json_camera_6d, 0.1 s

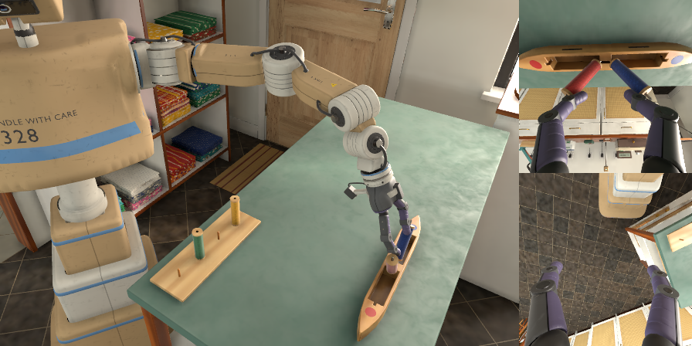R -506 65 604, -1 80 60, 92 -23 32, 126, tips 0 -74 146, 0 74 147. L 302 141 859, 41 86 30, 54 -49 68, 55, tips 0 36 146, 0 -35 146. Base. Camera 740, 1 -80 -60
{"right": {"position": [-0.506, 0.065, 0.604], "rotation": [-0.390, -0.556, 0.734, 0.921, -0.225, 0.319], "gripper": 0.126, "thumb": [0.000, -0.074, 0.146], "index": [0.000, 0.074, 0.147]}, "left": {"position": [0.302, 0.141, 0.859], "rotation": [-0.736, 0.112, 0.668, 0.541, -0.495, 0.680], "gripper": 0.055, "thumb": [0.000, 0.036, 0.146], "index": [0.000, -0.035, 0.146]}, "base": [0.000, 0.000, 0.000]}

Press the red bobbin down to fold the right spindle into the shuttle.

{"right": {"position": [-0.506, 0.066, 0.604], "rotation": [-0.390, -0.555, 0.735, 0.921, -0.226, 0.318], "gripper": 0.126, "thumb": [0.000, -0.074, 0.146], "index": [0.000, 0.074, 0.147]}, "left": {"position": [0.301, 0.154, 0.868], "rotation": [-0.737, 0.112, 0.667, 0.541, -0.493, 0.681], "gripper": 0.065, "thumb": [0.000, 0.042, 0.146], "index": [0.000, -0.041, 0.146]}, "base": [0.000, 0.000, 0.001]}
